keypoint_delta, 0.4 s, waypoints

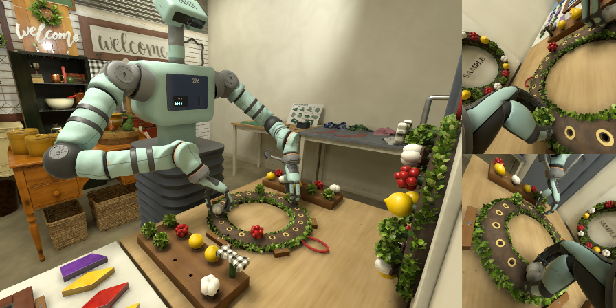R -38 350 614, 0 100 0, 100 0 -8, 29, tips 12 17 104, 18 59 105, 3 59 105. L 206 351 694, 0 100 0, -9 0 100, 30, tips 13 -18 104, 18 -61 105, 3 -60 105. Base. Camera 396, 0 27 96, 100 0 0

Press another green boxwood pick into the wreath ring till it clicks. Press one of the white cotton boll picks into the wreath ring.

R500506500515500499485500501t502518496i500488497m500495499 L500506500501500485499500515t502483496i500511497m500506498 B500500500
